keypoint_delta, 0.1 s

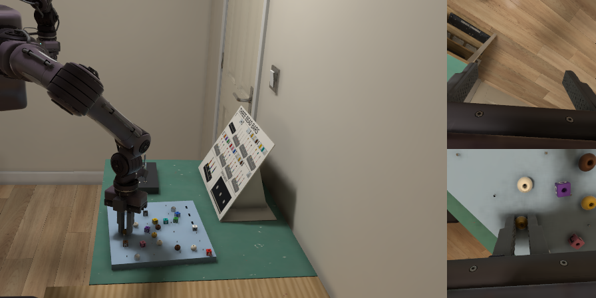R -220 729 1198, 0 100 0, 95 0 -31, 15. L -643 444 1841, 0 100 0, -61 0 79, 110. Base. Camera 764, 3 36 93, 100 -8 0

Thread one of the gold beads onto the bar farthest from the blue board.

R500498501514499495486499504 L500500500500500500500500500 B500500500
